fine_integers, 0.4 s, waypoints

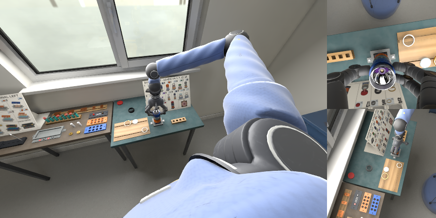R 620 -332 110, 0 0 -100, 53 85 0, 49, tips 0 -36 163, 15 34 161, -15 36 161. Head -35 46. Camera 122 -53 763, 57 -39 -72, -57 -82 0
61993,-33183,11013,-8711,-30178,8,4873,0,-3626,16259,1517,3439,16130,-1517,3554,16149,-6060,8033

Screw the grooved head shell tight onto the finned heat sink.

62068,-33189,11116,-11442,-29228,-3,3370,0,-2769,15992,1517,2862,15959,-1517,2901,15932,-6040,8032
